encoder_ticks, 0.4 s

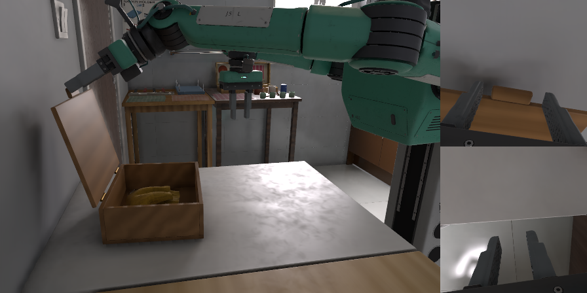R joints 101 30 -91 105 -80 92 -14, 539 -83 169, 0 -1 -100, 100 -1 0, 30. L joints 101 15 -97 54 64 -43 44, 934 79 288, 85 -16 -51, -19 -98 0, 70. Torso joints 516. Base. Camera 866 763 361, -29 -91 -30, -95 30 1
3198,2389,1013,3243,1140,3099,1886,30,3203,2215,946,2667,2778,1556,2551,70,516,0,0,2048

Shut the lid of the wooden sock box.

3198,2390,1014,3244,1140,3099,1886,30,3187,2187,954,2609,2789,1574,2518,70,516,0,0,2048
